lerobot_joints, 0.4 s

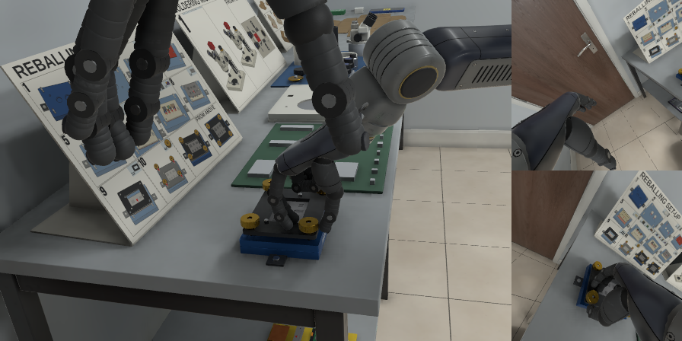R joints -17 -2 -21 98 -29 -72 52, 406 -51 49, 0 0 -100, 98 -19 0, 32, tips 14 24 124, 24 72 125, 6 71 125, -10 40 64, -22 40 56. L joints -36 76 81 135 -47 -107 -85, 362 289 303, 0 0 -100, -100 0 0, 96, tips 15 12 123, 21 -106 124, 4 -106 125, -13 -107 122, -28 -104 102. Torso joints 640. Base. Camera 271 521 390, 30 -86 -41, -95 -29 -9
{"right_j1.pos": -17.4, "right_j2.pos": -1.7, "right_j3.pos": -20.6, "right_j4.pos": 98.2, "right_j5.pos": -29.3, "right_j6.pos": -72.4, "right_j7.pos": 51.9, "right_grip.pos": 34, "right_thumb_x.pos": 13.8, "right_thumb_y.pos": 24.1, "right_thumb_z.pos": 124.1, "right_index_x.pos": 23.9, "right_index_y.pos": 72.1, "right_index_z.pos": 125.1, "right_middle_x.pos": 5.8, "right_middle_y.pos": 71.0, "right_middle_z.pos": 125.1, "right_ring_x.pos": -10.0, "right_ring_y.pos": 40.4, "right_ring_z.pos": 63.7, "right_little_x.pos": -21.8, "right_little_y.pos": 39.6, "right_little_z.pos": 56.2, "left_j1.pos": -36.4, "left_j2.pos": 75.6, "left_j3.pos": 80.6, "left_j4.pos": 135.1, "left_j5.pos": -47.5, "left_j6.pos": -107.4, "left_j7.pos": -85.1, "left_grip.pos": 100, "left_thumb_x.pos": 15.0, "left_thumb_y.pos": 12.0, "left_thumb_z.pos": 123.1, "left_index_x.pos": 21.1, "left_index_y.pos": -105.7, "left_index_z.pos": 124.2, "left_middle_x.pos": 4.0, "left_middle_y.pos": -106.2, "left_middle_z.pos": 125.3, "left_ring_x.pos": -12.5, "left_ring_y.pos": -106.9, "left_ring_z.pos": 121.5, "left_little_x.pos": -28.1, "left_little_y.pos": -104.4, "left_little_z.pos": 102.2, "t1.pos": 640.0, "forward.pos": 0.0, "left.pos": 0.0, "turn_left.pos": 0.0}

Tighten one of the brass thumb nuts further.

{"right_j1.pos": -12.4, "right_j2.pos": -5.1, "right_j3.pos": -11.7, "right_j4.pos": 101.2, "right_j5.pos": -2.3, "right_j6.pos": -59.6, "right_j7.pos": 1.8, "right_grip.pos": 32, "right_thumb_x.pos": 14.4, "right_thumb_y.pos": 24.3, "right_thumb_z.pos": 124.1, "right_index_x.pos": 24.0, "right_index_y.pos": 68.6, "right_index_z.pos": 125.8, "right_middle_x.pos": 6.4, "right_middle_y.pos": 70.2, "right_middle_z.pos": 124.8, "right_ring_x.pos": -10.0, "right_ring_y.pos": 40.4, "right_ring_z.pos": 65.7, "right_little_x.pos": -20.9, "right_little_y.pos": 39.5, "right_little_z.pos": 58.2, "left_j1.pos": -36.4, "left_j2.pos": 75.6, "left_j3.pos": 80.6, "left_j4.pos": 135.0, "left_j5.pos": -47.5, "left_j6.pos": -107.3, "left_j7.pos": -85.0, "left_grip.pos": 100, "left_thumb_x.pos": 15.0, "left_thumb_y.pos": 12.0, "left_thumb_z.pos": 123.1, "left_index_x.pos": 21.1, "left_index_y.pos": -105.7, "left_index_z.pos": 124.2, "left_middle_x.pos": 4.0, "left_middle_y.pos": -106.2, "left_middle_z.pos": 125.3, "left_ring_x.pos": -12.5, "left_ring_y.pos": -106.9, "left_ring_z.pos": 121.5, "left_little_x.pos": -28.1, "left_little_y.pos": -104.4, "left_little_z.pos": 102.2, "t1.pos": 639.9, "forward.pos": -0.1, "left.pos": 0.2, "turn_left.pos": 0.0}
